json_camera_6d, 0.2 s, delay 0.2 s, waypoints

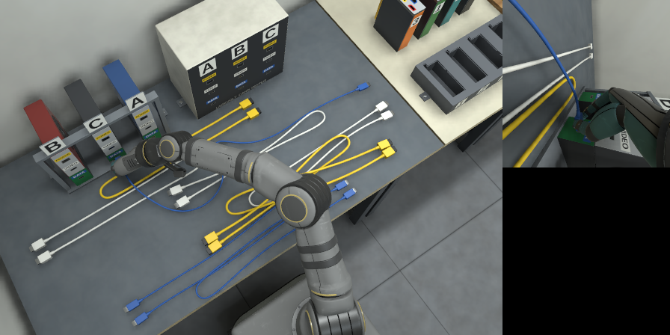R -324 -15 1174, -42 -17 89, -82 49 -30, 1, tips 18 32 103, 14 53 107, 6 38 52. Base. Camera 1127, 0 -38 -92
{"arm": {"position": [-0.324, -0.015, 1.174], "rotation": [0.386, 0.857, 0.341, -0.822, 0.487, -0.295], "gripper": 0.001, "thumb": [0.018, 0.032, 0.103], "index": [0.014, 0.053, 0.107], "middle": [0.006, 0.038, 0.052]}, "base": [0.000, 0.000, 0.000]}

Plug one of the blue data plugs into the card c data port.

{"arm": {"position": [-0.323, -0.022, 1.183], "rotation": [0.383, 0.859, 0.340, -0.831, 0.481, -0.279], "gripper": 0.000, "thumb": [0.018, 0.060, 0.087], "index": [0.021, 0.016, 0.086], "middle": [0.005, 0.037, 0.053]}, "base": [0.001, 0.001, 0.000]}
